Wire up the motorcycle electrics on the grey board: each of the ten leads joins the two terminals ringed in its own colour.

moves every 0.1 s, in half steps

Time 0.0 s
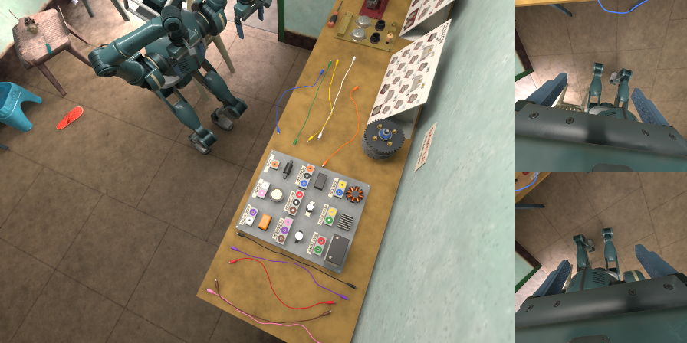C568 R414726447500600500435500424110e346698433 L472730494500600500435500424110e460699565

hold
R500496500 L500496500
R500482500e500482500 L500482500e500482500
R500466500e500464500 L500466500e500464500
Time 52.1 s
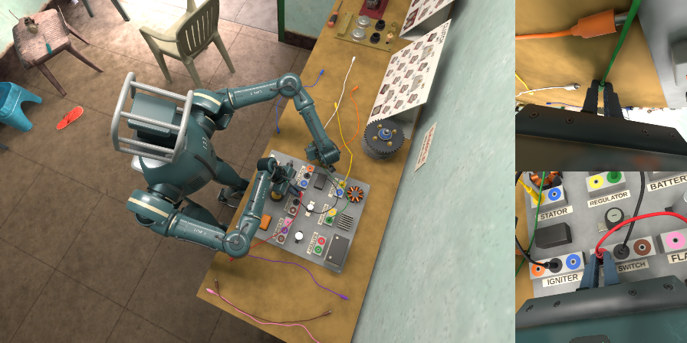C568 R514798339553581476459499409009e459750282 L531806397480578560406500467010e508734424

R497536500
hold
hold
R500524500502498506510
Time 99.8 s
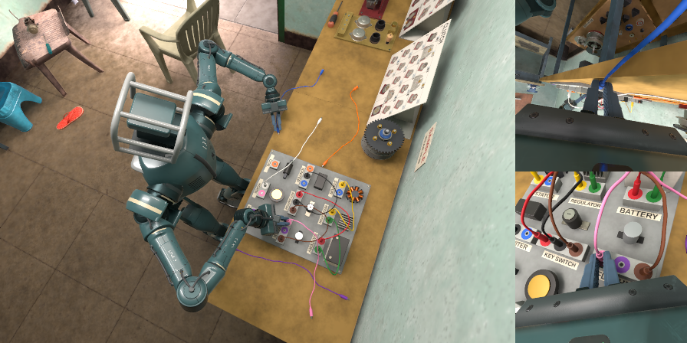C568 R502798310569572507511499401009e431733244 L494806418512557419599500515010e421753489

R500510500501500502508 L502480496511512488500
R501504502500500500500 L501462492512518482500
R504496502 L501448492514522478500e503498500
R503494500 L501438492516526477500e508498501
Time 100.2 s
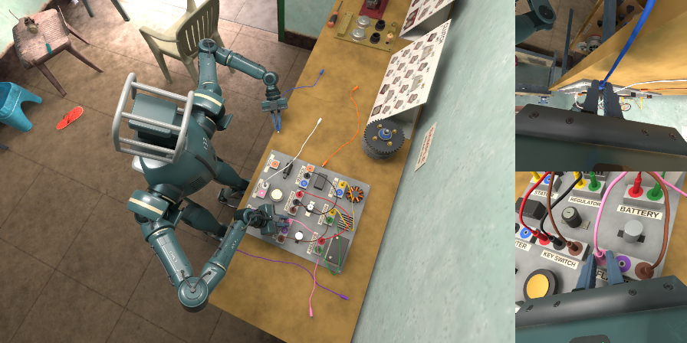C568 R502799310569572507511499401017e431733244 L494800417510562422599489504010e421752489

R499492498 L500430490516526477500e511500502
R490486497495494506500 L500430490514524475500
R483474497486488512500 L502430489513524476500
R479454495479484515500e492428513 L502430489514526478500
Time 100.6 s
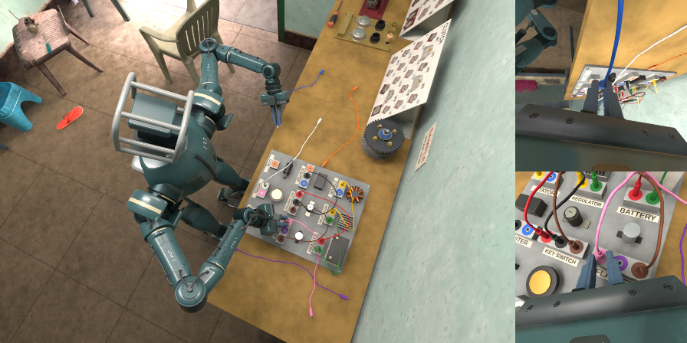C568 R500795310565575507515495401017e430728244 L495783414508570429593470481010e424751489

R480434492474482518500 L504432488516524477500
R483418490473480521500 L505432482514524475500
R489408488473480521500 L507434475514524475500
R495404486475480520500 L510440466516524477500
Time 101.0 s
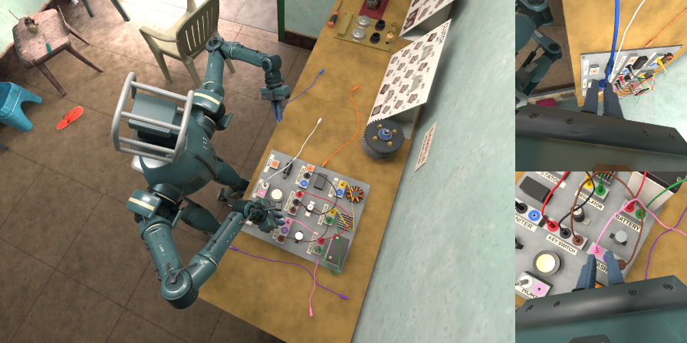C568 R497778307554584499531479407017e426711248 L496768411509576436581457460010e434749490

R500406483475480520510 L515448458514524478500
R506414467473478521500 L519458450513526476500
R513424449473478521500e489470515 L521466443514526475500
R521442432475480520500e494480512 L522476438514524475500
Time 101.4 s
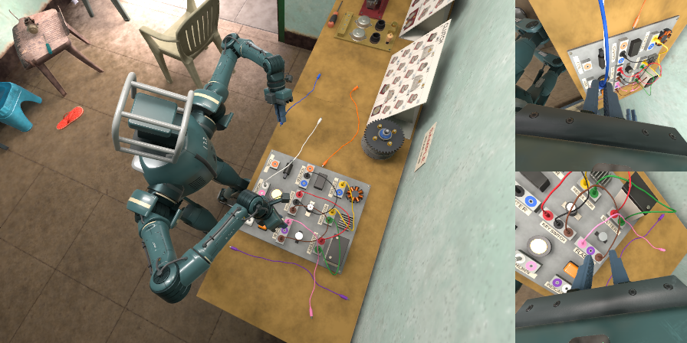C568 R498759300542590490549468418027e423702252 L500759400511581443564450441010e453744487

R526460418475480520500e502492506 L524486437514522475500
R530478410473480521500e508502504 L524494434514524475500
R530490408473478521500e513506505 L526498433516524477500
R532496407474478518500e516508506 L527500434516524477500
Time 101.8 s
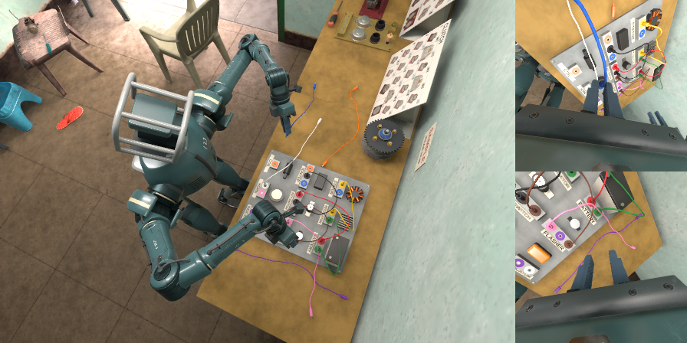C568 R504753282530593478565463434027e425702254 L505757386516585450542448425010e472739478

R532498407474480518500 L526500433514524475500
R530502408472480520500 L524500434513524476500
R530502408472478520500 L526500436513524476500e556470441
R528506407474478518500 L526506436514524475500
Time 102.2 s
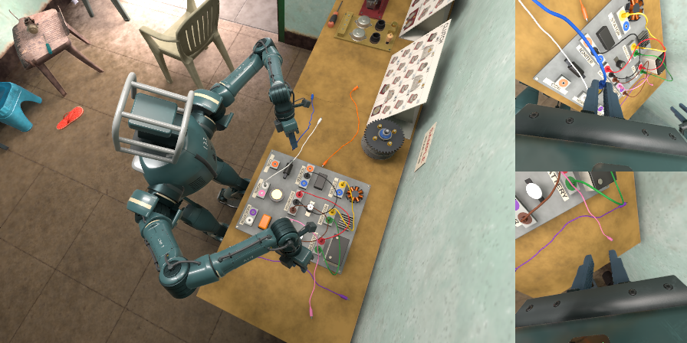C568 R510753264522591465578462450027e429704255 L510757373522587455521451415010e487733466

R526510408474480518500 L527510434514524475500
R523528415474480518500 L527520437514524475500
R520548425474480518500e521522505 L525530441514524475500
R513566439474478518500e520524503 L519542450516524477500
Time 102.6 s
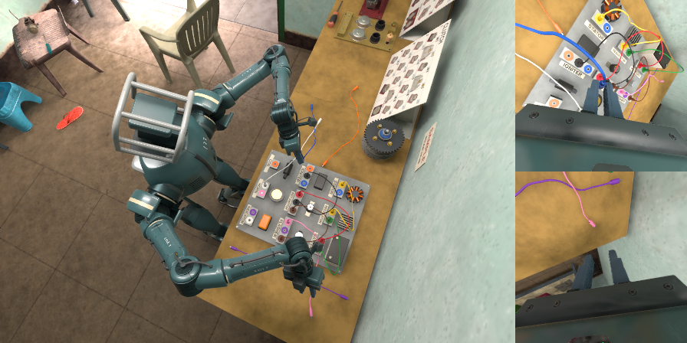C568 R515757244515586451589467470027e434709256 L516760359530587461497460408010e497730452

R511578453472478520500 L517554461514524475500
R509588464472480520500 L513564474514524475500
R508590470474480518500e524554496 L507568483514524475500
R506590474474480518500e521566492 L504572492516524477500
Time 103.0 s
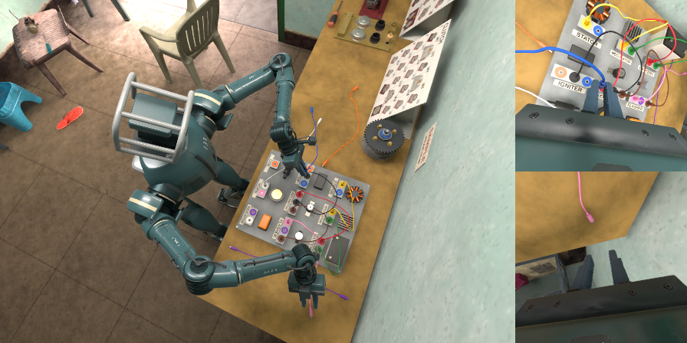C568 R518777234512575435597479493027e440718257 L520775351540584465471475408010e501734445

R507588475474480518500e521570495 L503572498516524477500
R507584478474480518500e519566499 L504566502516524477500
R506574481475480517500e517558503 L501558502514524478500
R504554485479482515500e512546504 L501544502511520480500
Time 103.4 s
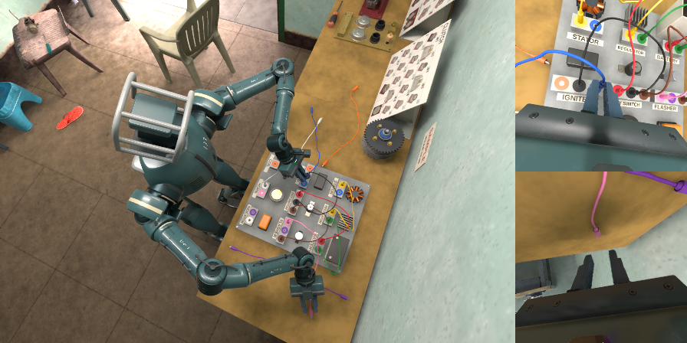C568 R519795229513563423599493511027e444732256 L520789351548581466451493413010e502739444

R503536490482486513500e506540501 L500530500508516484500
R501518494490492507500 L501514502506508491500
hold
L498500501
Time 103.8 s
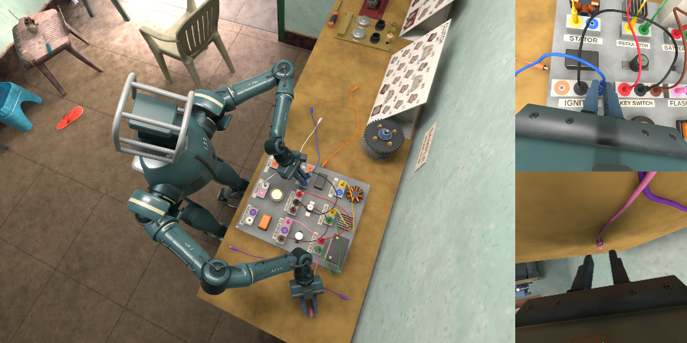C568 R520800227514557419598500518027e445738256 L520793351552578466444500417010e502741444

hold
R500502500
R503514498 L498508501500500497500
R507524495 L494514502
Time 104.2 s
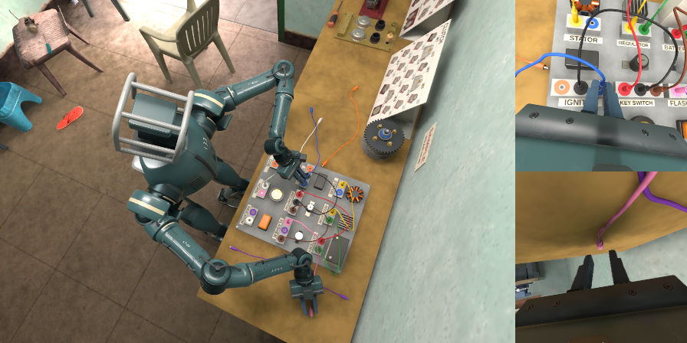C568 R520801227515557419598500518027e445738257 L520794351552578466444501417010e502741444

R506526498 L496516501
R501522502500500500473 L498514501
R500512500 L500518500
L500524500
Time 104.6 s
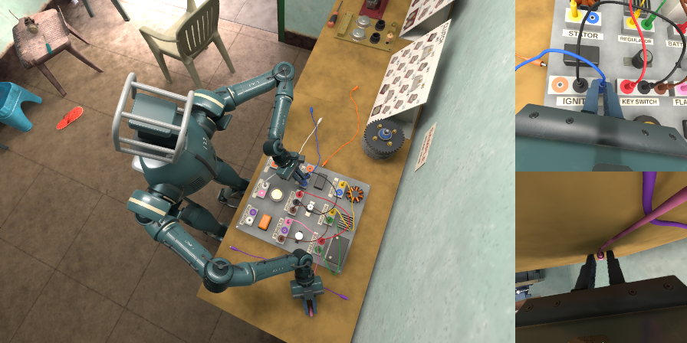C568 R520805227514557419598500517015e446741258 L519796351553577465444501417010e502743444

R502504499 L500536500503500505500e504504492
L498542501506500508500e504502492
L497534502506500508500e503510493
Le502512496
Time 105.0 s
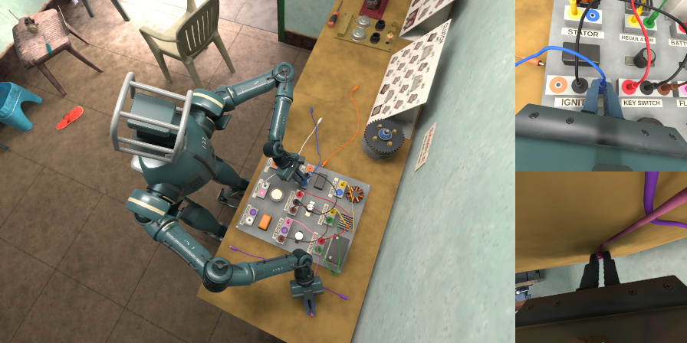C568 R520805227515557419598500517009e446741258 L520798351554577466445501417010e502743443

hold
hold
R501488502507506495500 L498522501503500505510
R500470503513512491500 L500510500501500502507
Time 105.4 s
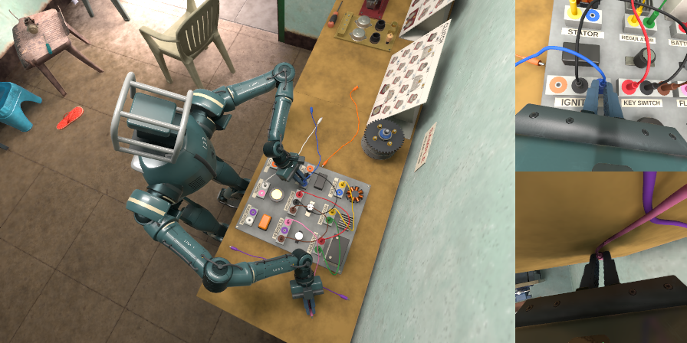C568 R520805227514558420599498516009e446741257 L519800352553578466445501417014e502743443

R497442507517518486500 L505496497499500498500
R495420511520522483500 L504494495
R492404513522522482500 L500494500
R492396516522522482500e481446491 L498492501501502502500
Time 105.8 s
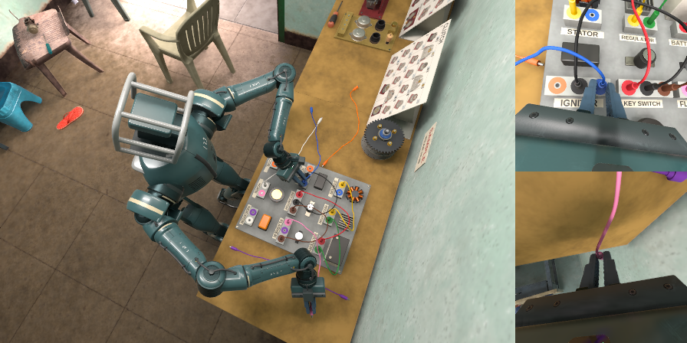C568 R519792229511567426599487502009e442733254 L520799351553577466445501417017e503743443

R489394520521524481500e483444497 L490484507508504504500
R488396528521524481500 L482472513517508510500
R481408543520522483500 L472452520523512516500
R475420559522522482500 L465434527529512516500
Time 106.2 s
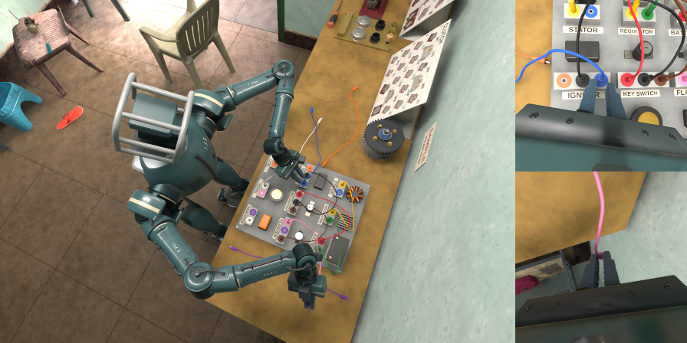C568 R516766236509578437594473480009e438722253 L516792354546584471440506420017e502738443

R469440578522524482500 L466418531533514519500e495436493
R463460590522524482500 L474406533533514519500e491430491
R460480596520524483500 L489402540531514520500
R459494602522524482500e489490495 L503410549532514521510
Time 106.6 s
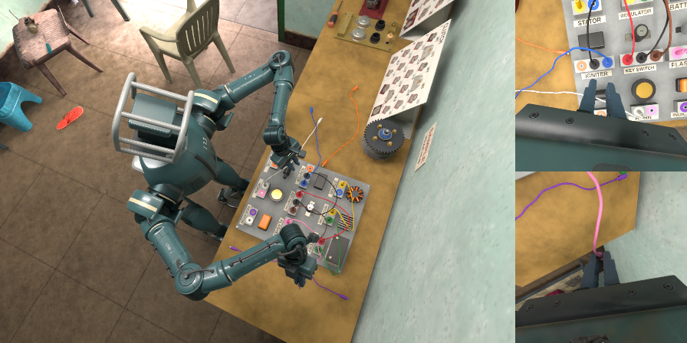C568 R509757254510585449584465459009e435717252 L511773361532594488431515430017e500725442

R460502604521522481500e492494496 L524432569534514520500
R459504605521522481500e490484500 L540460584533514519500
R459504605522524482500e490472507 L548486596531514520500
R460504606523524481500 L547504599533514519500e486502529
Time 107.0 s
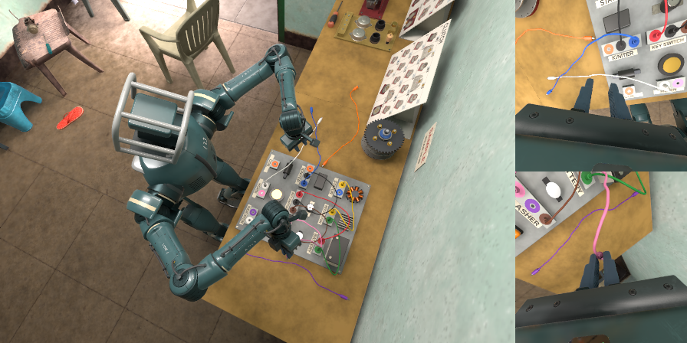C568 R501756274515590459572462442009e432712253 L517763375519598506422518440027e497722447

R460504604522522482500 L542516598531514517500e481488525
R461504601522522482500 L536524597531514517500e479478522
R460504604523524481500 L530534599531514517500e482486520
R460502606523522481500 L525540598531514517500e489496515
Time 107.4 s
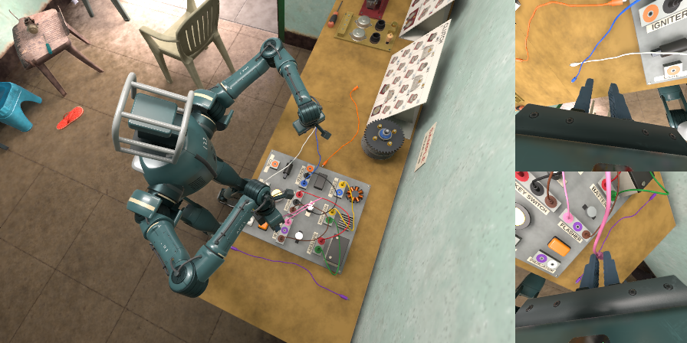C568 R491757299523593472553464423009e433710255 L526768399505595530413519455027e493719452

R460502606522522482500 L522544597533514519500e492504516
R462504605522522482500 L518548595533514519500e496512512
R462510602523524481500 L516554592531514517500e498520514
R462518600523524481500 L515558587531516517500e501522509
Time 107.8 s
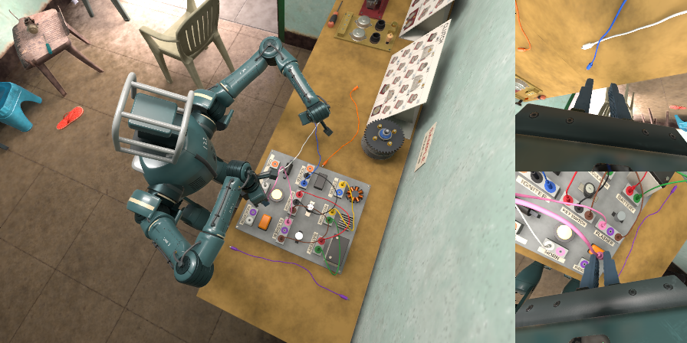C568 R482758322532593483534472410009e438707262 L530778420496586552406515469027e492722455

R465540593523524481500e536506541 L514562583533516519500
R472564578523522481500e542522539 L514566578531514517500
R482586554523522481500 L511568568531514517500e514532492
R489598532522524482500 L507562556531514517500
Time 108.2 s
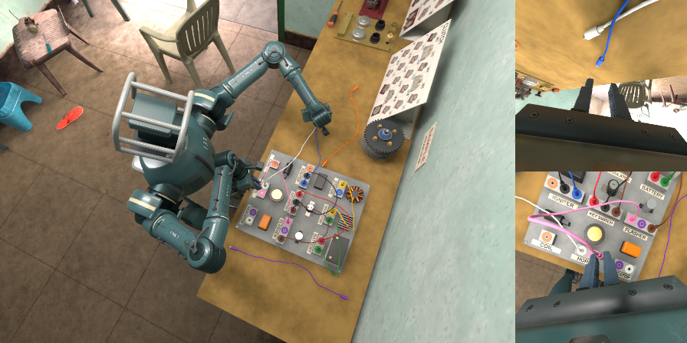C568 R476770339543590492515484402009e446710270 L532792438492570571402507482027e494727455

R494598516522524482500 L505550538526512516500
R499588506521522481500 L504534524520510511500
R500566503520518483500 L501516512512506506500
R500544503515514487500 L500504503504502502500
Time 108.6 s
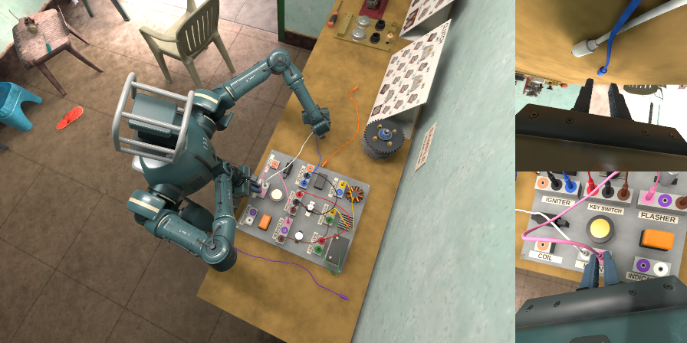C568 R475789341554584497498498400009e452720272 L533800444492557582400500490027e498731451

R500522500509510491500 L500500500
R500506500503504498500
R502500499
hold
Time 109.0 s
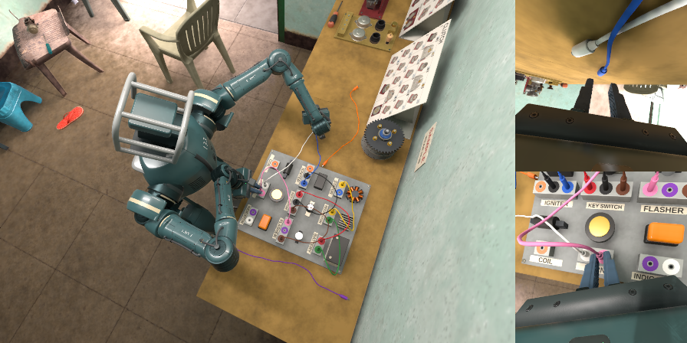C568 R475792342556583498494502400009e453723272 L533800444492557582400500490027e498731451

hold
hold
R497508500500500497500 L503514500
R497516500502500496500 L506528501500502500500
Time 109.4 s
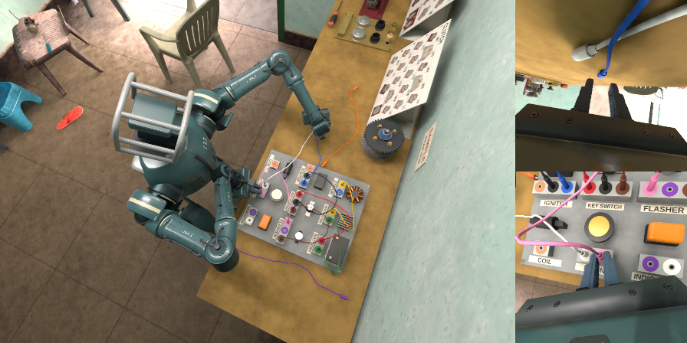C568 R475793341557582499494503400009e453724272 L533802444492557582400500490027e498732451

R498518501 L504528502
R500516500 L501520502500500500473
R500516500 L500512500
R500518500
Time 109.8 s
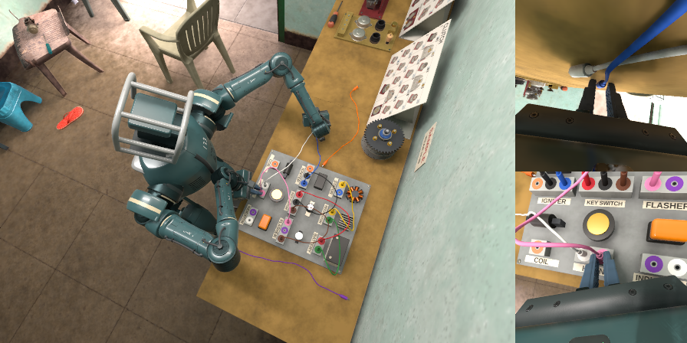C568 R475796341559581499494503400009e454726272 L533806444492557582400500490014e499734449

R497526500499500506500 L502504499
R497532500500500510500
R497526500
hold
hold
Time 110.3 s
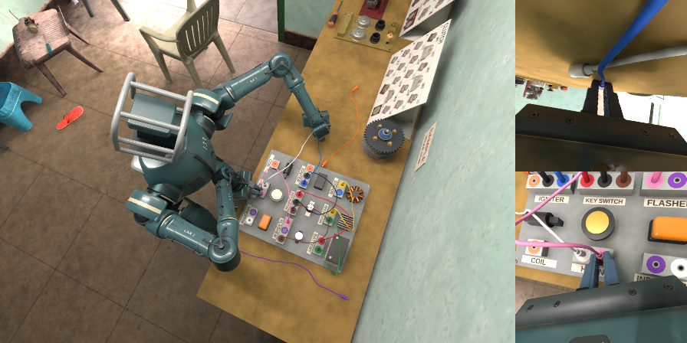C568 R475798341558581499493503400009e454728272 L533806444492557582400500490010e499734449

R497516500501500504510 L502490496492498499500
R498510501500500500508e502496503 L503472493483494497500
R503496500 L502442489476490497500
R503494500 L502424482473488497500
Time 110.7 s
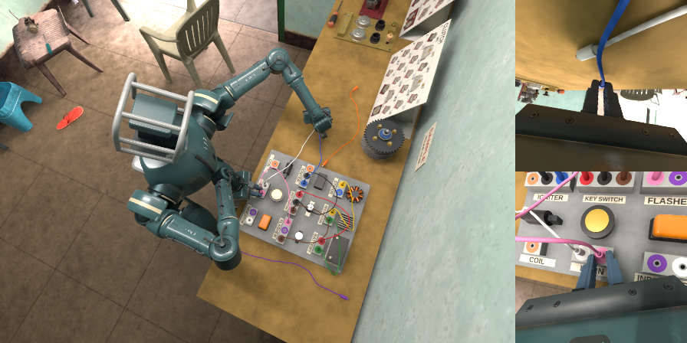C568 R475799342558581499493503400017e454727273 L534800443490566575401500486010e496731454

R502494499 L507412471472486495500e477466523
R500492500500500503500 L507408461472486495500e486462508
R492484499502500510500 L510412444472488495500
R483474500504502519500 L512424430472488495500
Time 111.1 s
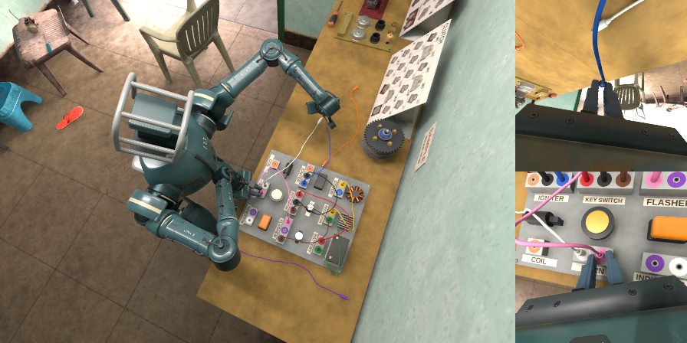C568 R475797342557582499493503400017e453726272 L535783436487579560403500478010e492724457

R474454498505504528500 L516440418473488492500
R469434497507506534500 L519454409471486491500
R471418493508506536500 L519468401473486492500
R476408490508506536500 L521478397474488491500
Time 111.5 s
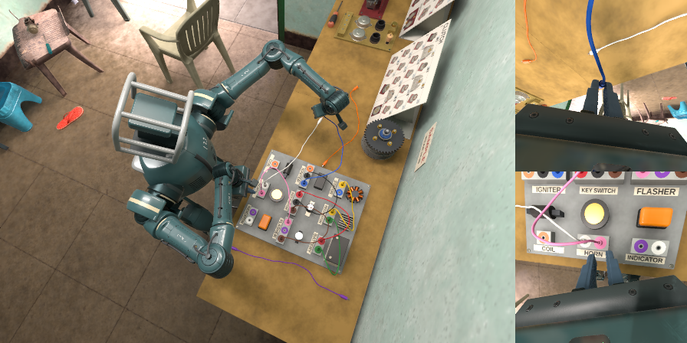C568 R469783341535594502488506401017e448720266 L539770414487591538406500467010e496720449

R479406481506506537500 L521482397473488490500e516484457
R480412468508506539510 L520480396472486488500e513482456
R480432443508506539500 L521478397472486488500
R478456420509506538500 L521482397474488487500
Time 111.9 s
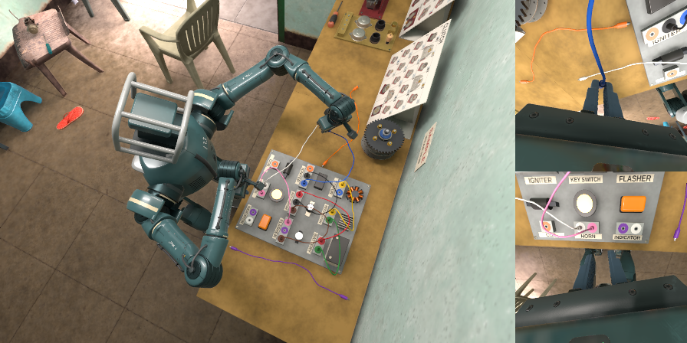C568 R464764333508599507482508402027e440717258 L544765392492598518409500457010e499717439

R477480408509506538500 L520482396474488487500
R478498406506504537500 L520480396474488487500
R478510406506504537500 L521480397472488485500e509490457
R476522407506506537500 L521482397474486484500e506490457
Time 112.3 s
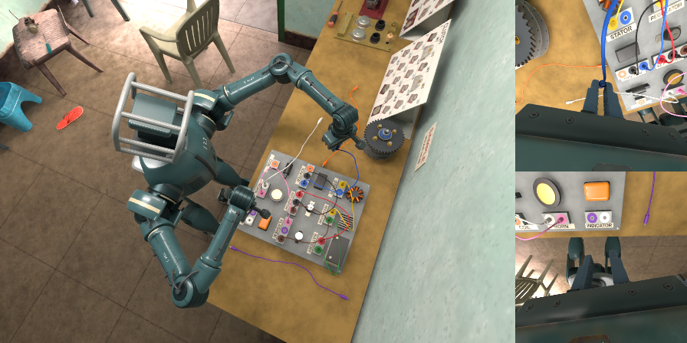C568 R460762313481597514476509403027e429725245 L549761369501600498414500449010e502716429

R475538412506506537500 L522490396476486483500e508496455
R475552422506506537500 L521504397476488483500e508504460
R476566438506506537500e473540480 L520534410476488483500
R476578451506504537500e481528487 L517564427476486483500
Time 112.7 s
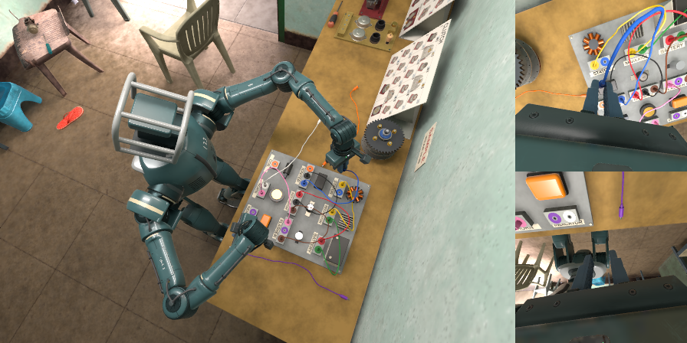C568 R454773296456587521469507405027e421734238 L553763348515597481419501441010e504717420

R478586462505504535500e493534493 L514590454477486482500
R480588468505506535500e500542497 L508602477476486480500
R480582475508506536500 L504600495476486480500
R482572481507504534500e515538507 L501590502479488481500e502526530
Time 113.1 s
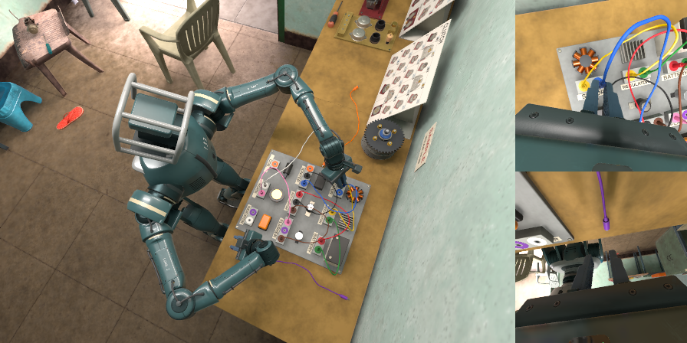C568 R449792289435571527464503407027e420743237 L555783341531589468426501432010e506726426

R487554485506504530500e520520511 L500566500483490483500e501524526
R493536490504504524500e517514510 L500544500485492486500
R497518495e512508506 L498524501
R497506500500500503500
